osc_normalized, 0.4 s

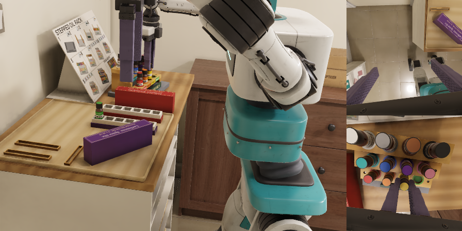R 400 -576 106, 0 0 -100, -32 -95 0, 21. L 370 239 368, 0 0 -100, 0 -100 0, 128. Base. Camera 267 1065 631, 1 -91 -41, -100 -4 6

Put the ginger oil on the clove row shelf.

[0.003, 0.004, -0.065, 0.000, 0.000, 0.000, 0.87, 0.000, 0.000, 0.000, 0.000, 0.000, 0.000, -1.00, 0.000, 0.000, 0.000]
